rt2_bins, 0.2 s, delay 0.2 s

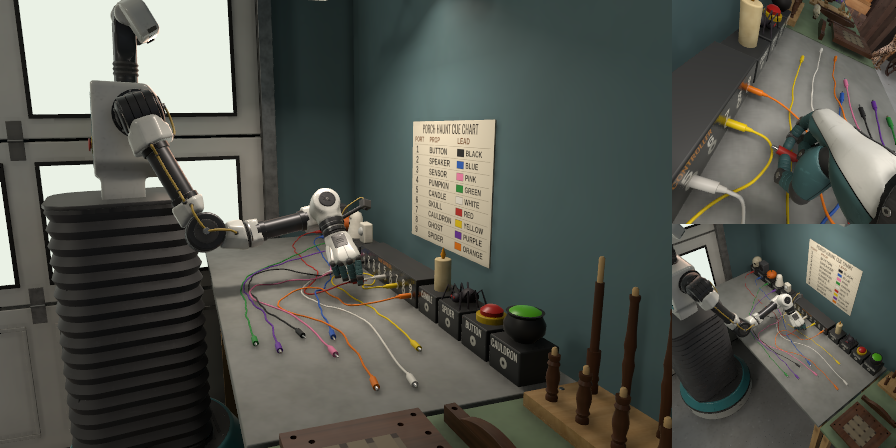R 479 -463 29, 27 -3 -96, -25 -97 -4, 0, tips 17 40 105, 18 61 107, 6 45 63, -10 43 56, -22 42 51. Base. Camera -75 -1548 419, 41 89 -19, 91 -42 -2

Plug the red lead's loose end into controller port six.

0 132 129 123 128 129 129 255 128 128 128 128 128 128 128 128 128 128 128 128 128 128 128 128 128 128
